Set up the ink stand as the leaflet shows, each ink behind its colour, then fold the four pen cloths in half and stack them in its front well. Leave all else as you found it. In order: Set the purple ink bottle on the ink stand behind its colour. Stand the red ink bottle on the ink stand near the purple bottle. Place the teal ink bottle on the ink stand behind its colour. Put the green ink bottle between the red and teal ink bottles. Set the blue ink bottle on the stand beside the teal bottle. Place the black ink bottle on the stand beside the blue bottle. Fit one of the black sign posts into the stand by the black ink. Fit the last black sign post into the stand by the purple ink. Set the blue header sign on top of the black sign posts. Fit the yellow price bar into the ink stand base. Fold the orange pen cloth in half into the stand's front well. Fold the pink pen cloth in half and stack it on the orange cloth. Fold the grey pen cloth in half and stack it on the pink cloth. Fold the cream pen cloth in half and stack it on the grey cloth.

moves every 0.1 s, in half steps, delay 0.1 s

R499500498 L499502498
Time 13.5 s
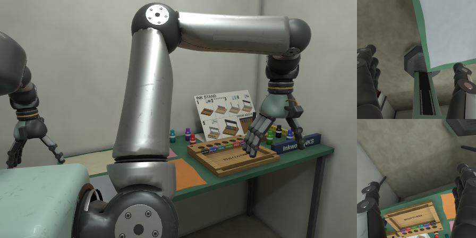C515 R564557395501600500401501487126t500425645i523574647m500574647r477574647e490485370 L379577425501600500599499513126t500576645i523426647m500426647r477426647e336496362

R499498498 L499498498
R499492496e500490500 L499492498e500490500
R499484496e500480500 L499482498e500480500
R499474498e500472500 L499474498e500472500
R499466498e500464500 L499466498e500464500
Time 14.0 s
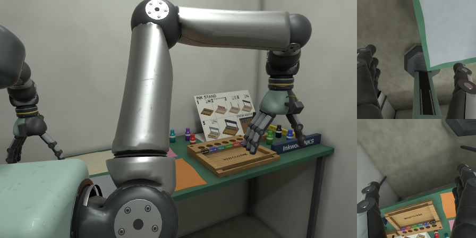C515 R564554395501600500401501487126t500425645i523574647m500574647r477574647e490483370 L379574425501600500599499513126t500576645i523426647m500426647r477426647e336493362

R499458498e501458497 L499458498e502456499
R499452498e502456495 L499452496e503456497
R499450498e504456492 L499450496e503456497
R499456496e501458496 L499456498e502458499
R499462496e499460498 L499462498e503460501
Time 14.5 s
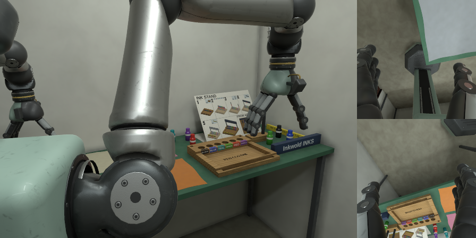C515 R564541395501600500401501487126t500425645i523574647m500574647r477574647e490471369 L379561425501600500599499513126t500576645i523426647m500426647r477426647e336482361

R499462498e501460497 L499464498e502460499
R499464498e500460500 L501464497e500460500
R501462497e501460502 L501462497e500460500
R499462498e501460502 L499464498e500460500
R499460498e499460498 L499462498e502460499
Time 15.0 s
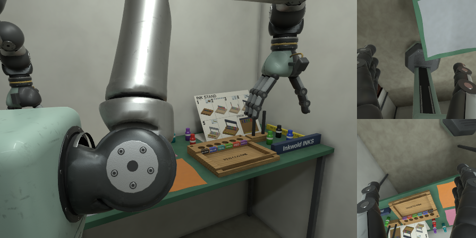C515 R564530395501600500401501487126t500425645i523574647m500574647r477574647e490460369 L379550425501600500599499513126t500576645i523426647m500426647r477426647e336471361

R499462498e499460498 L499462498e500460500
R499460496e499458498 L499460498e500458500
R499462496e500458500 L499462496e500458500
R499460498e500458500 L499460496e500458500
R499460498e500458500 L499458498e500458500
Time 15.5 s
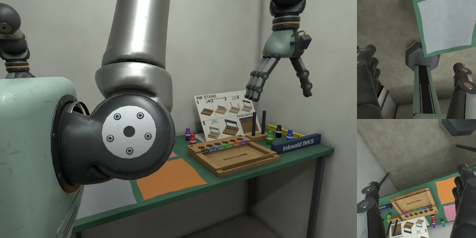C515 R564519395501600500401501487126t500425645i523574647m500574647r477574647e490449369 L379539425501600500599499513126t500576645i523426647m500426647r477426647e336460361

R499458498e500458500 L499458498e502458499
R499460496e500460500 L499462498e502458499
R499460496e499458498 L499462498e500458500
R499460498e501458497 L499460496e500458500
R499462498e500460500 L499462496e500460500
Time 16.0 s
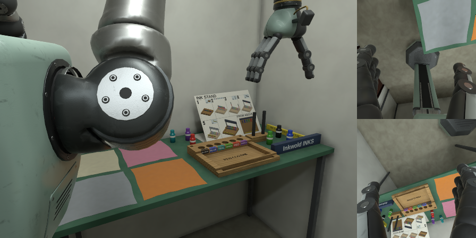C515 R564508395501600500401501487126t500425645i523574647m500574647r477574647e490438369 L379527425501600500599499513126t500576645i523426647m500426647r477426647e336448361

R499464496e500462500 L499464498e500462500
R499462498e500460500 L499462498e500460500
R499460498e500458500 L499460498e502458499
R499462496e500460500 L499462498e500458500
R499468496e499462504 L499470496e499464503
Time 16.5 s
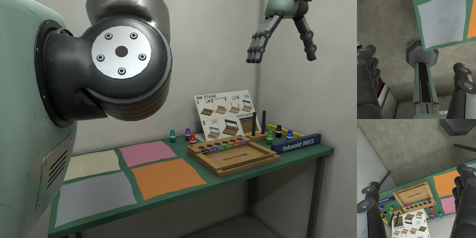C515 R564497395501600500401501487126t500425645i523574647m500574647r477574647e490426369 L379516425501600500599499513126t500576645i523426647m500426647r477426647e336437361

R499478498e498468507 L499478496e495470504
R499488498e499482504 L499486498e499482503
hold
hold
hold
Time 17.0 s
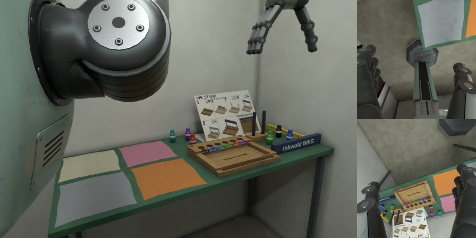C515 R564492395501600500401501487126t500425645i523574647m500574647r477574647e490420370 L379512425501600499599499513126t500576645i523426647m500426647r477426647e336431362

hold
hold
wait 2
R499502496500502500500
R497502497503504501500
R496504499503506501500
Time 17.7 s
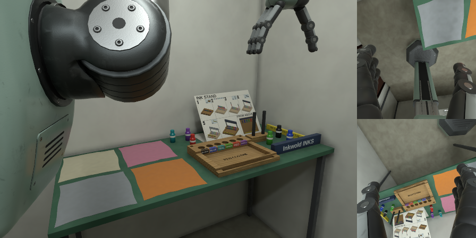C515 R564493395501600500401501488126t500425645i523574647m500574647r477574647e490420370 L379512425501600500599499513126t500576645i523426647m500426647r477426647e336431362

R496506499503508501500
R494508500503510501500
R492508501503512503500e498502505
R492510501505512502500e498502507
R491512499505514502500e499502504
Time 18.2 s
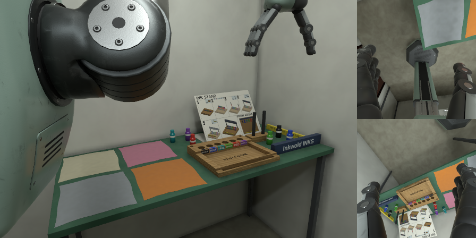C515 R562494396499600503400499497126t500425645i523574647m500574647r477574647e489420370 L379512425501600500599499513126t500576645i523426647m500426647r477426647e336431362

R489512500506518504500e499502503
R490514501506520504500
R488516502506522504500
R486516503506524506500e499502503
R486516503506524506500e500504506
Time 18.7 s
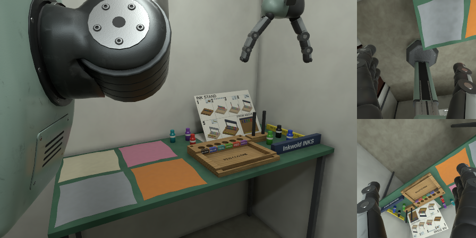C515 R560498397496600509401495516126t500425645i523574647m500574647r477574647e489420371 L379512425501600500599499513126t500576645i523426647m500426647r477426647e336431362

R486516503506526506500e499502504
R484516504507530508500e499500503
R482518504508532510500e499502503
R482518504508532510500e498502505
R482518504508534510500e498502505
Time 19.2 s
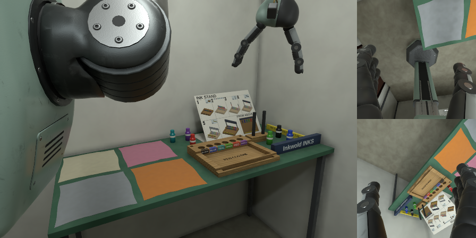C515 R555503399492598517410485541126t500425645i523574647m500574647r477574647e488421372 L379512425501600500599499513126t500576645i523426647m500426647r477426647e336431362

R481520505508538512500e498504505
R481520507509540514500e498504505
R481518507507540514500e498504505
R481518505508542516500e496504506
R481520505509546518500e496504508
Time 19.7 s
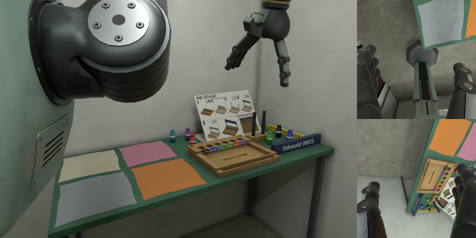C515 R550508402488595528434471569126t500425645i523574647m500574647r477574647e487422374 L379512425501600500599499513126t500576645i523426647m500426647r477426647e336431362

R481520507509548518500e495506510
R483520506509550518500e493508511
R486520503507552519500e492510513
R491522499507556519500e493512517
R499526496505560519500e492516524
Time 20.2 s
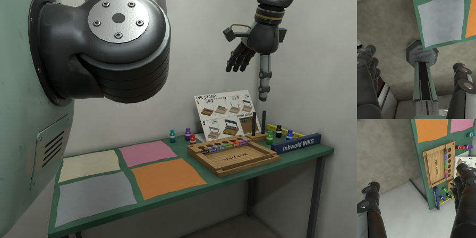C515 R546513404489590541480457588126t500425645i523574647m500574647r477574647e485424377 L379512425501600500599499513126t500576645i523426647m500426647r477426647e336431362

R512534485501564515500e489528536
R530540470495560504500e485540548
R546538456486546490500e485550554
R557532446478530480500e485554554
R562526437472518474500e487560553
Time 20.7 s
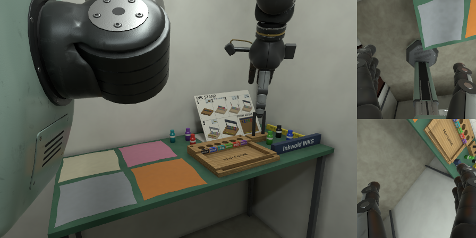C515 R554522397508592539528461588126t500425645i523574647m500574647r477574647e482433388 L379512425501600500599499513126t500576645i523426647m500426647r477426647e336431362

R566516434468510471500e487564552
R566504430463504469500e486570550
R564494430461500467500e487574547
R562484431459500468500e486578545
R561472433458500466500e487582541
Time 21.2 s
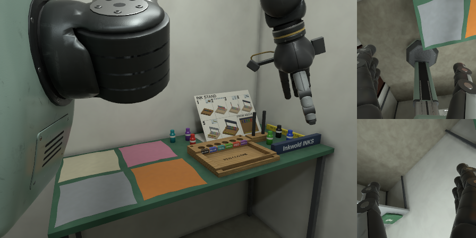C515 R573524378537593507525483595126t500425645i523574647m500574647r477574647e480451402 L379512425501600500599499513126t500576645i523426647m500426647r477426647e336431362

R556460437456498467500e488586536
R550450444454496468500e487588530
R546442451454494468500e489594527
R541434460454494468500e491596522
R533426469452494466500e488598515
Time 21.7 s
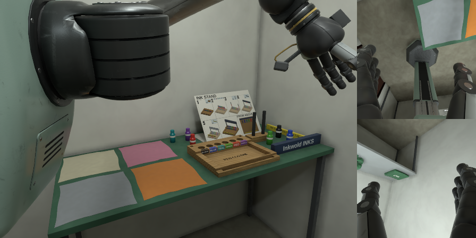C515 R588510363563573473521517596126t500425645i523574647m500574647r477574647e477475411 L379512425501600500599499513126t500576645i523426647m500426647r477426647e336431362

R527418480450494467500e489602510
R521412493448494468500e491602503
R513410506448492468500e495604498
R502408518448492468500e497606491
R496408529444492469500
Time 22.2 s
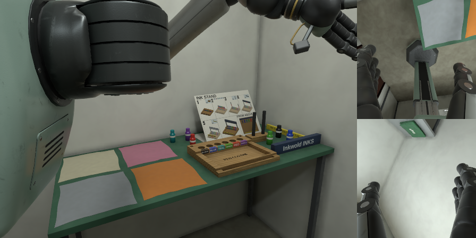C515 R594485361583531453526553580126t500425645i523574647m500574647r477574647e475502413 L379512425501600500599499513126t500576645i523426647m500426647r477426647e336431362

R487412541440494470500
R480416550434500471500
R472418559428506471500
R466424570423514470500e520606455
R457436577423522468500e524598449
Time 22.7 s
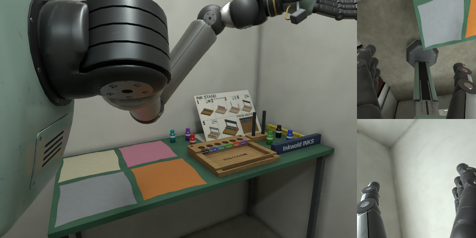C515 R589460375584476451545582537126t500425645i523574647m500574647r477574647e476530406 L379512425501600500599499513126t500576645i523426647m500426647r477426647e336431362

R448448587420530467500e532596442
R439464596421536463500e538592435
R430488608426538459500e542586428
R425516612433540456500e546580422
R420546609438538452500e548572415
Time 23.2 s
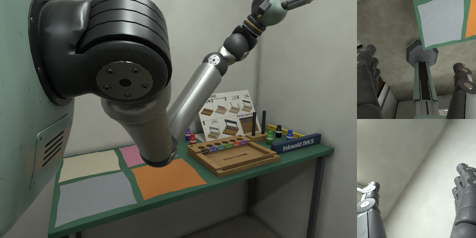C515 R572449403552421469570561462126t500425645i523574647m500574647r477574647e484555390 L379512425501600500599499513126t500576645i523426647m500426647r477426647e336431362

R418574604444534450500e549566410
R419598593452528449500e552556407
R418618580458524447500e558548402
R414630569461520444500e569536401
R410630558465518443500e581520405
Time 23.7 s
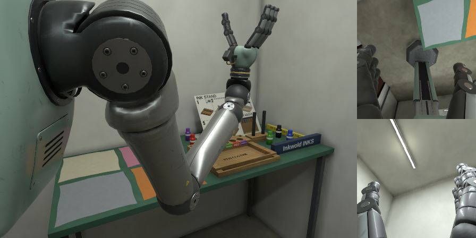C515 R547474431503400505567499426126t500425645i523574647m500574647r477574647e497572365 L379512425501600500599499513126t500576645i523426647m500426647r477426647e336431362

R405618549470514441500e592502418
R398604547474510439500e599484437
R393596545477510436500e605468454
R391598539481508430500e607454468
R395600527487504428500e601444481
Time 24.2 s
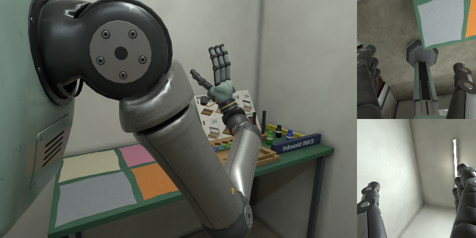C515 R519506445453418532542447426126t500425645i523574647m500574647r477574647e520572345 L379512425501600500599499513126t500576645i523426647m500426647r477426647e336431362

R400602517491500427500e597436491
R410594503495496427500e588428502
R419582493502492429500e580422516
R428564490507486430500e574414529
R437544491509484431500e567408540
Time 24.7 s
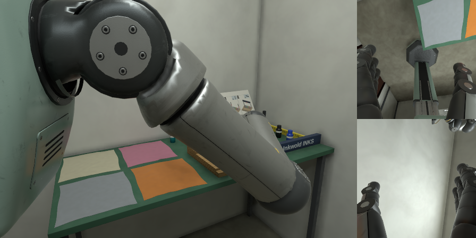C515 R493532447412466532501430429126t500425645i523574647m500574647r477574647e544556343 L379512425501600500599499513126t500576645i523426647m500426647r477426647e336430362

R452526490514484431500e559402540
R466516489516486433500
R481510490517488434500
R499508490516490437500e537394525
R513512489511494443500e531400514
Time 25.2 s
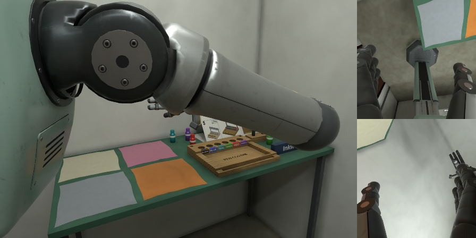C515 R483540445404522519472449419126t500425645i523574647m500574647r477574647e559530353 L379512425501600500599499513126t500576645i523426647m500426647r477426647e336431362

R522516486505498449500e522420507
R522520484500500458500e514436503
R515520484493502469500e508452504
R508522482489504476500e504468505
R500526481485506482500e501478510
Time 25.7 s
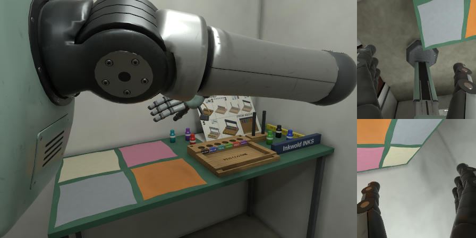C515 R489546442420558518455464418126t500425645i523574647m500574647r477574647e565509355 L379512425501600500599499513126t500576645i523426647m500426647r477426647e336431362

R494526483482506485500e497484514
R489526483482506485500e494492519
R485526482483506487500e494496524
R487524481481508488500e493496522
R489522483483508487500e493490517
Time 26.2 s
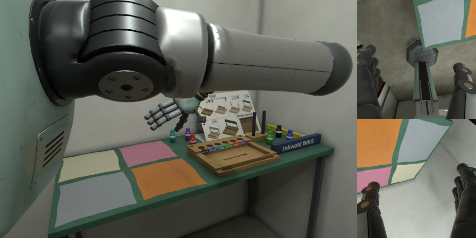C515 R487553437430571512445458428126t500425645i523574647m500574647r477574647e564505358 L379511425501600500599499513126t500576645i523426647m500426647r477426647e336431362

R494522483485508486500e495488521
R496520484485508486500e493486517
R498518484486508484500e493484515
R501516485488508483500e493486515
R505516483488508485500e495488515
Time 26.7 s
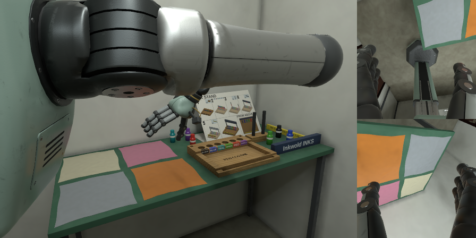C515 R486559433441581506434456439126t500425645i523574647m500574647r477574647e563502362 L379512425501600500599499513126t500576645i523426647m500426647r477426647e336431362

R507516485488508485500e493484511
R510514486490510484500e496482512
R510512488490510484500e495486515
R512512487490510484500e494484513
R515510488492510484500e495484510
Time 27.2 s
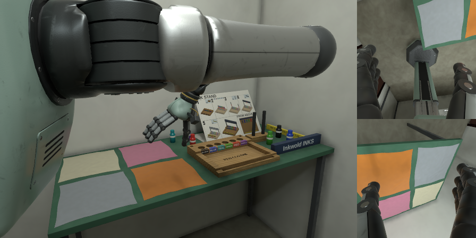C515 R489563430454589502423461450126t500425645i523574647m500574647r477574647e561498366 L379512425501600500599499513126t500576645i523426647m500426647r477426647e336431362

R517508489495510485500e496482506
R519508487495510485500e498484505
R519508487495510485500e496482506
R519508489495510485500e496484508
R521504493495510487500e496484506
